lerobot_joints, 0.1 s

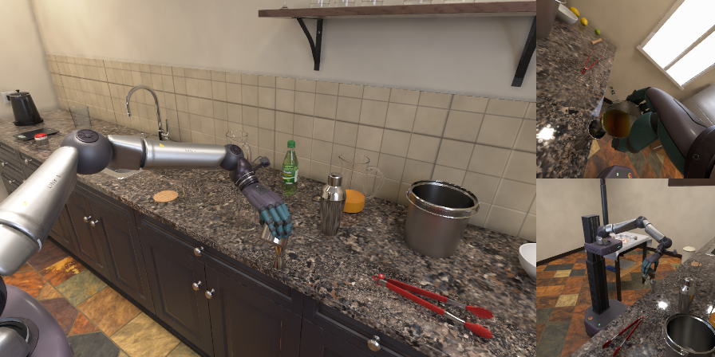R joints -31 76 -66 61 10 71 92, 645 -131 148, -7 -28 -96, -16 -94 28, 69, tips 14 6 124, 21 91 125, 4 90 125, -13 84 122, -27 86 110. Torso joints 806. Camera 61 -505 638, 74 51 -44, 57 -82 1
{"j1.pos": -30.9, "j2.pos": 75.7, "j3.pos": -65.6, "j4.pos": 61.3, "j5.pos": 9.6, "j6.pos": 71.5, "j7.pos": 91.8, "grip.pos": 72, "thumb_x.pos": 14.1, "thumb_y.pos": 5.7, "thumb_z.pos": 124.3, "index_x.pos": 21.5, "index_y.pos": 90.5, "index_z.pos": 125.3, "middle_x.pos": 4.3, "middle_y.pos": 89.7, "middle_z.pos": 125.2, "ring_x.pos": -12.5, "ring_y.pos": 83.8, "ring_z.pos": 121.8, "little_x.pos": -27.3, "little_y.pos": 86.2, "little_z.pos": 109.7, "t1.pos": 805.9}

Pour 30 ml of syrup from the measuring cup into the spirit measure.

{"j1.pos": -30.6, "j2.pos": 75.8, "j3.pos": -65.4, "j4.pos": 60.8, "j5.pos": 9.4, "j6.pos": 72.1, "j7.pos": 91.3, "grip.pos": 57, "thumb_x.pos": 15.4, "thumb_y.pos": 35.8, "thumb_z.pos": 120.4, "index_x.pos": 20.3, "index_y.pos": 72.3, "index_z.pos": 124.3, "middle_x.pos": 4.5, "middle_y.pos": 78.2, "middle_z.pos": 124.0, "ring_x.pos": -12.4, "ring_y.pos": 81.2, "ring_z.pos": 121.6, "little_x.pos": -27.3, "little_y.pos": 86.3, "little_z.pos": 109.7, "t1.pos": 805.9}
